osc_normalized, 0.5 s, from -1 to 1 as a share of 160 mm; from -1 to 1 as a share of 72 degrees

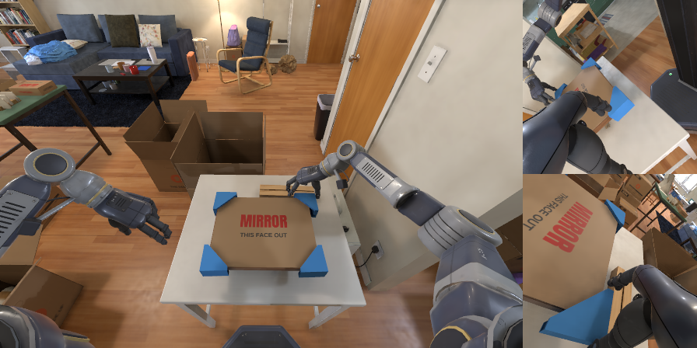R 579 -161 116, -1 1 -100, 18 98 1, 91, tips 15 -6 124, 23 98 127, 6 100 125, -10 40 66, -22 39 60. L 351 299 238, 0 0 -100, 17 98 0, 92, tips 15 6 125, 23 -100 126, 7 -101 126, -10 -40 66, -21 -39 59. Base. Head 0 46. Camera 114 1 708, 70 0 -72, 0 -100 0

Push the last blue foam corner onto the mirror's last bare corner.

[0.003, 0.100, 0.003, 0.000, 0.000, 0.000, -0.89, 0.000, 0.000, 0.000, 0.000, 0.000, 0.000, 0.000, 0.000, 0.000, 0.000, 0.000, 0.000, 0.000, 0.000, 0.000, 0.000, 0.000, 0.000, 0.000, 0.000, 0.000, -0.91, 0.000, 0.000, 0.000, 0.000, 0.000, 0.000, 0.000, 0.000, 0.000, 0.000, 0.000, 0.000, 0.000, 0.000, 0.000, 0.000, 0.000, 0.000, 0.000, 0.000]
